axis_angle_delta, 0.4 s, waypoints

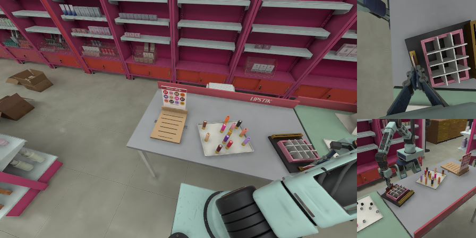R 340 -471 69, -2 7 -100, 96 27 0, 2. Base. Camera -6 151 672, 62 14 -77, 22 -98 0

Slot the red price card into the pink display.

position: -0.1 0.3 -0.4; rotation: -0.94 -0.33 0.00 4.0; gripper: 0.0
base: 0.0 0.0 0.0
